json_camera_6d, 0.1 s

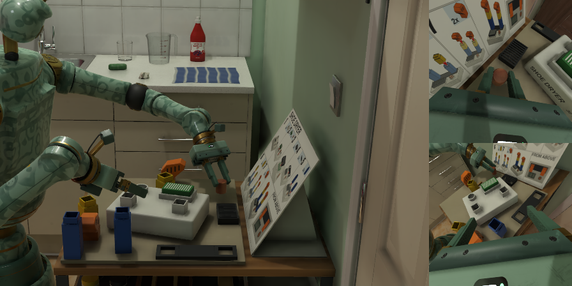R -213 100 1420, 49 32 81, 79 23 -57, 110. L 20 112 1781, 36 84 -40, -87 15 -46, 31. Base. Camera 794, 2 -94 -35
{"right": {"position": [-0.213, 0.100, 1.420], "rotation": [0.369, -0.918, 0.144, 0.790, 0.229, -0.568], "gripper": 0.110}, "left": {"position": [0.020, 0.112, 1.781], "rotation": [0.332, -0.517, -0.789, -0.873, 0.148, -0.464], "gripper": 0.031}, "base": [0.000, 0.000, 0.000]}

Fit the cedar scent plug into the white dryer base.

{"right": {"position": [-0.213, 0.099, 1.420], "rotation": [0.369, -0.918, 0.144, 0.790, 0.228, -0.569], "gripper": 0.110}, "left": {"position": [0.019, 0.102, 1.777], "rotation": [0.325, -0.508, -0.798, -0.882, 0.143, -0.450], "gripper": 0.021}, "base": [0.000, 0.000, 0.000]}
